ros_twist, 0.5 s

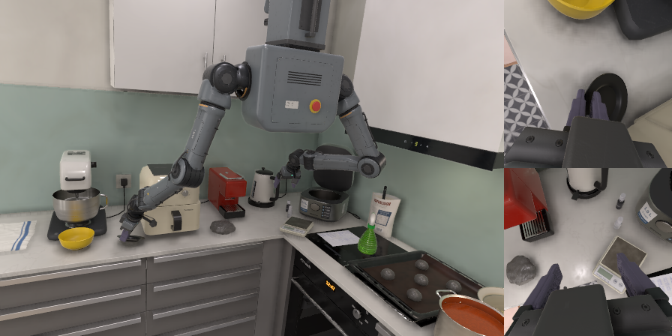R 380 -272 1120, 53 -8 -84, -14 -99 0, 94. L 399 524 912, 37 27 -89, 83 -52 19, 13. Base. Camera -1031 639 1623, 87 -44 -25, -43 -90 9

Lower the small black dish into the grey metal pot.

right_twist: {linear: {x: 0.000, y: 0.000, z: 0.000}, angular: {x: 0.00, y: 0.00, z: 0.00}}
right_gripper: {position: 0.094}
left_twist: {linear: {x: -0.004, y: 0.002, z: 0.140}, angular: {x: -0.06, y: -0.09, z: 0.11}}
left_gripper: {position: 0.001}
cmd_vel: {linear: {x: 0.000, y: 0.000}, angular: {z: 0.000}}
